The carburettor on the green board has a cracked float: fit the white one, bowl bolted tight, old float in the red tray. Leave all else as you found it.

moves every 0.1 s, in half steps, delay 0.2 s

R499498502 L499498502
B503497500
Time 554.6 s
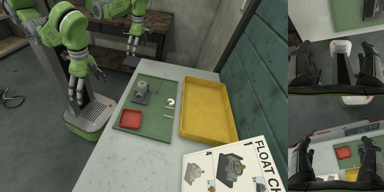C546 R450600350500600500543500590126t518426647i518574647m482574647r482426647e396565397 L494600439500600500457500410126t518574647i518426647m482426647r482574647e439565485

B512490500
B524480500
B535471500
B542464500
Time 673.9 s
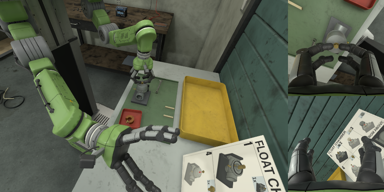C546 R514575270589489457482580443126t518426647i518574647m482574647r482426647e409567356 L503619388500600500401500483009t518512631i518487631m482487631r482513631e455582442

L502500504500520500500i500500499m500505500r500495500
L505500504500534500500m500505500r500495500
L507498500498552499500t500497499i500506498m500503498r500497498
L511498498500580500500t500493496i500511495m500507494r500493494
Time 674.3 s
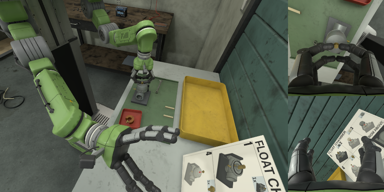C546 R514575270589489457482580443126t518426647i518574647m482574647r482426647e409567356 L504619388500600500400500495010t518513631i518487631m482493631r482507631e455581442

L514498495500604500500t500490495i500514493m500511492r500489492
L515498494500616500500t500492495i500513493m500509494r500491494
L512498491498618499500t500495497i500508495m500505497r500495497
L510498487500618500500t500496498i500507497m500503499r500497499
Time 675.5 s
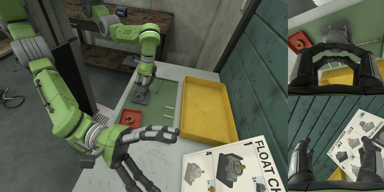C546 R514575270589489457482580443126t518426647i518574647m482574647r482426647e409567356 L508619380500600501563500578007t518512631i518489631m482494630r482506630e458570438

L482498497500618500500e493498502
L482498501500618500500e492506504
L482498504500618500500e492506507
L482498507499618502500e491504508
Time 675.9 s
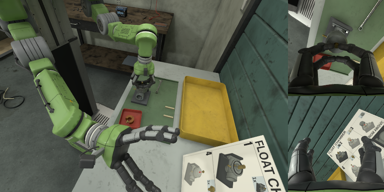C546 R514576270589489457482580443126t518426647i518574647m482574647r482426647e409567356 L504619379500600500600500505007t518512631i518489632m482494630r482506630e457568438

L484498511499618502500e490506510
L486498515500618500500e492506511
L488498516500618500500e490504513
L492498517500618500500e492504511
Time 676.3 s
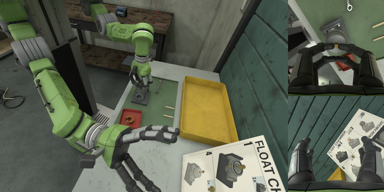C546 R514575271589489457482580443126t518426647i518574647m482574647r482426647e409567356 L501619380500600500570500429007t518512631i518489632m482494630r482506630e455569440

L495498519500618500500e494506511
L500498520500620500500e496506509
L503498520500620500500e497502508
L507498518500618500500e500502507
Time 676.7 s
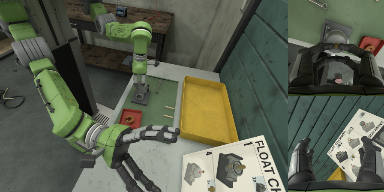C546 R514575271589489457482580443126t518426647i518574647m482574647r482426647e409567356 L500619384500600500494500400007t518512631i518489632m482494630r482506630e453570443

L511498516500618500500e502496504
L512498514500618500500e504496501
L513498510500612500500e506492499
L508498506501572498500
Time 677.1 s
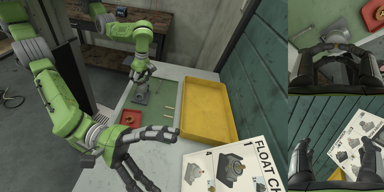C546 R514575271589489457482580443126t518426647i518574647m482574647r482426647e409567356 L502619387500600500422500438007t518512631i518489632m482494630r482506630e452571445

L503498502501528498500
L499498502
hold
Lt500497498i500505496m500502498r500497498
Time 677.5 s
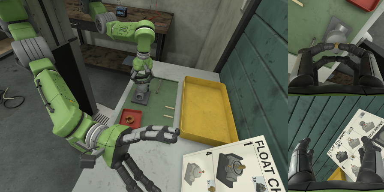C546 R514575271589489457482580443126t518426647i518574647m482574647r482426647e409567356 L503619388500600500403500476007t518512631i518489632m482494630r482506630e453569445

Lt500499500i500502499m500501500r500499500
L499498502500496500500t500501500i500499500m500499500r500501500
L497498500500492500500t500502500m500499500
L496498502500484500500t500503500i500497500m500498500r500502500
L494498501500472500500t500504500i500496500m500497500r500503500
L493498500500454500500t500505500i500494500m500493500r500507500
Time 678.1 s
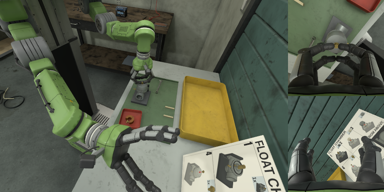C546 R514575271589489457482580443126t518426647i518574647m482574647r482426647e409567356 L503619388500600501404500473008t518512631i518489632m482493630r482507630e453570444

L488500496498424499500t500502499i500497499m500493500r500507500
L486500492498398499500
L486500489500384500500
L491500486500380500500t500499500
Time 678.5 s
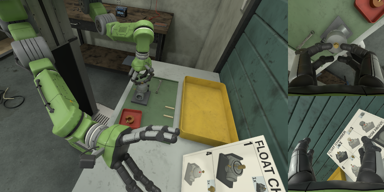C546 R514575270589489457482580443126t518426647i518574647m482574647r482426647e409567356 L502619387500600500418500443018t518517631i518483631m482487630r482513630e452571444

L495500484500380500500
L498498483498380499500i500501500
L501498483498380499500
L504498485500380500500
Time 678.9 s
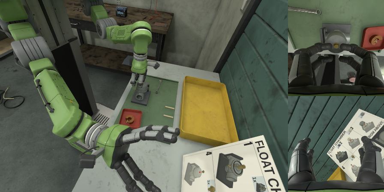C546 R514575270589489457482580443126t518426647i518574647m482574647r482426647e409567356 L500619384500600501488501401017t518516631i518483631m482484630r482515630e453576442

L510498487499380502500e515506481
L513498490498380499500e512500487
L513500492498380499500e511498488
L514500495500380500500e510498490
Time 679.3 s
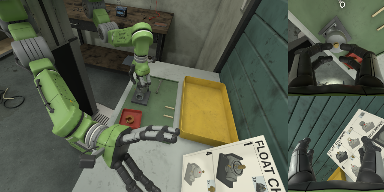C546 R514575270589489457482580443126t518426647i518574647m482574647r482426647e409567356 L501619380500600500567500426016t518516631i518484631m482484630r482516630e456579438

L517498501500380500500e512498491
L518498503500380500500e511500496
Re501500498 L517498508498380499500e511506496
L514498511498380499500e507502500
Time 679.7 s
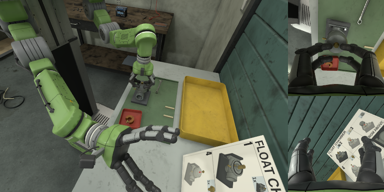C546 R514575270589489457482580443126t518426647i518574647m482574647r482426647e409567356 L504619379500600500600500502016t518516631i518484631m482484630r482516630e458578436

L512498514500380500500e505498504
L509498517500380500500e502496507
L508500519500380500500e500500510
L503500520498380499500e498502509
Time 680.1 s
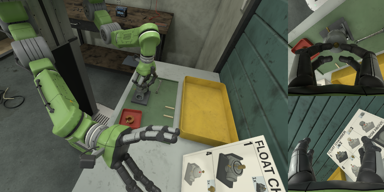C546 R514575270589489457482580443126t518426647i518574647m482574647r482426647e409567356 L508619380500600500564500577016t518516631i518484631m482484630r482516630e459579436

L500500520500380500500e494502511
L494500521500380500500e493502512
L491498518500380500500e492502511
L487500518500380500500e489502512
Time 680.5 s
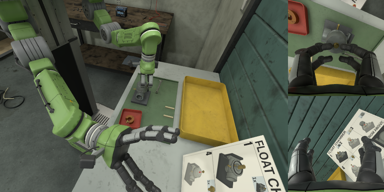C546 R514575270589489457482580443126t518426647i518574647m482574647r482426647e409567356 L509619384500600500485500599016t518516631i518484631m482484630r482516630e459579438

L486498515500380500500e490504510
L484498511500380500500e490510510
L482500507500380500500
L480500503500388500500
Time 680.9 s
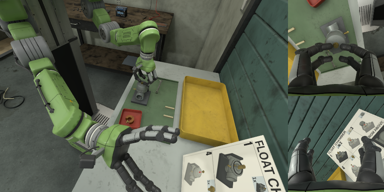C546 R514575270589489457483580443126t518426647i518574647m482574647r482426647e409567356 L507619387500600500415500553016t518516631i518484631m482484630r482516630e457580441

L487498500500428500500
L494498501500472500500
hold
hold
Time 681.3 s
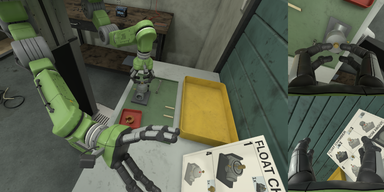C546 R514575271589489457482580443126t518426647i518574647m482574647r482426647e409567356 L503619388500600500401500483016t518516631i518484631m482484630r482516630e455583442

L499500502500502500500t500497500i500503500m500502500r500497500
L499500502500504500500t500495500i500505500m500504500r500495500
L500500503500508500500i500505500m500504500
L500498503500510500500t500496500i500505500m500505500r500495500
L500498503500514500500t500501499i500500499m500505500r500495500
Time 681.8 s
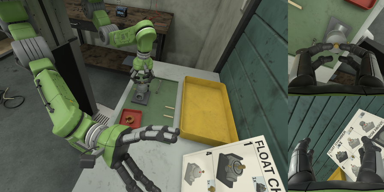C546 R514575270589489457482580443126t518426647i518574647m482574647r482426647e409567356 L503619388500600500402500482011t518513631i518487631m482486630r482513630e455583442

L503500502500520500500t500501499i500500499m500505500r500495500
L505500504500534500500m500505500r500495500
L506498502498552499500t500499500i500502500m500501500r500499500
L510498500500580500500t500496498i500506497m500504497r500496497
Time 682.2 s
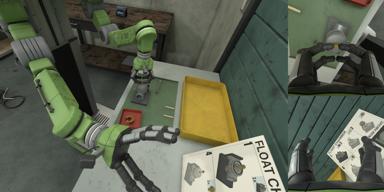C546 R514575270589489457482580443126t518426647i518574647m482574647r482426647e409567356 L504619388500600500400500492010t518513630i518487631m482492630r482507631e456583442

L515500497500604500500t500493496i500511494m500508494r500492493
L515500494500616500500t500492496i500513492m500511493r500489492
L513498490500618500500i500511494m500510494
Re501502498 L510498487500618500500m500511494r500489494e506472492
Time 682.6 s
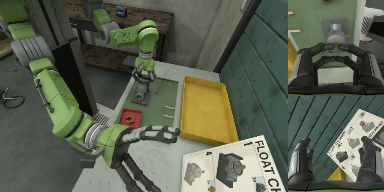C546 R514575271589489457482580443126t518426647i518574647m482574647r482426647e409567356 L506619387500600500410500544005t518511629i518490630m482494629r482506629e457580441

L507500485498618499500
L502500484498618499500t500492496i500512494
L499500484500618500500
L495500484500618500500
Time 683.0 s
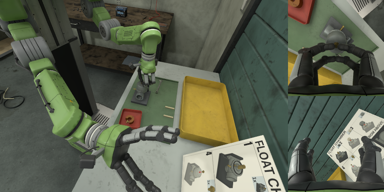C546 R514575270589489457483580443126t518426647i518574647m482574647r482426647e409567356 L509619384500600500473500596005t518511630i518490630m482494629r482505630e458575439

L491500486500618500500
L490500487500618500500
L486500489500618500500
L483500492498618499500
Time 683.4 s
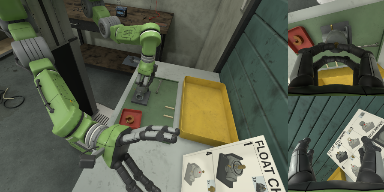C546 R514575270589489457482580443126t518426647i518574647m482574647r482426647e409567356 L508619381500600500554500584005t518510630i518490630m482494630r482505630e458571438

L482500497498618499500
L482500501500618500500e491500506
L482500504500618500500e491506506
L482500507500618500500e491508508
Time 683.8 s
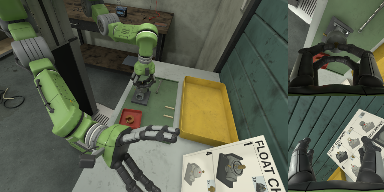C546 R514575271589489457482580443126t518426647i518574647m482574647r482426647e409567356 L505619379500600500599500516005t518510630i518490631m482494630r482505630e457568438

L483500512500618500500e490504510
L486500515500618500500e492506511
L489502517502618501500e492506511
L491502518502618501500e493508512
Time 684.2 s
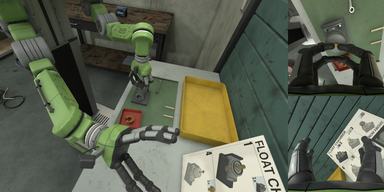C546 R514575270589489457483580443126t518426647i518574647m482574647r482426647e409567356 L501619380500600500578500437005t518510630i518489631m482494630r482505630e455569440

Re501492498 L494504521502620501500e493508512
L500504520499618502500i500514492e495508514
L504504521500618503500e497504510
L505504519502618501500e500504507
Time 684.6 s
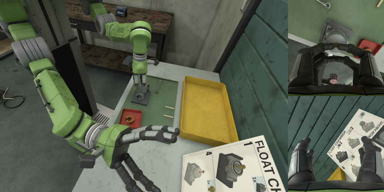C546 R514576271589489457482580443126t518426647i518574647m482574647r482426647e409567356 L500619383501600500504500400005t518510630i518489631m482494630r482505630e453570443

L509504517502620501500e501502506
L512504514502620501500e502496504
L513504512502610501500e504498501
L510504507500570500500
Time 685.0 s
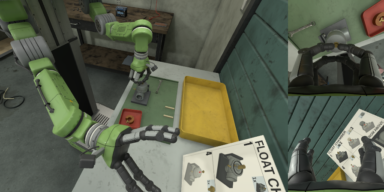C546 R514575271589489457482580443126t518426647i518574647m482574647r482426647e409567356 L501619386500600500428500430005t518510630i518489631m482494630r482505630e452571444

L502504504500528500500
hold
L499504502502500501500
hold
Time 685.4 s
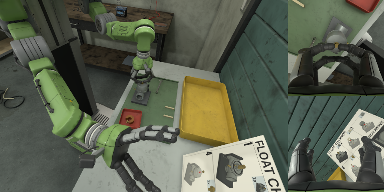C546 R514575271589489457482580443126t518426647i518574647m482574647r482426647e409566356 L503618388501600499403500476006t518511630i518489631m482494630r482505630e453570445

hold
L499500502500500500500
hold
hold
L499500502
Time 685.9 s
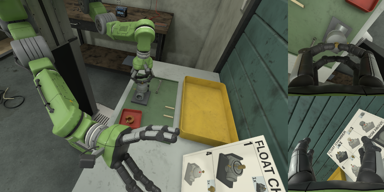C546 R514575271589489457482580443126t518426647i518574647m482574647r482426647e409566356 L503618388500600500403500477006t518511631i518490631m482494630r482505630e453570445

L499498502500500500500
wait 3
Li500512493m500510494r500490494
Lt500496498i500506497m500504497r500496497
Lt500501500i500501500m500499500r500501500
Li500499500m500497500r500503500
L499500502t500502500i500498500m500497500r500503500
Lt500503500i500497500m500497500r500503500
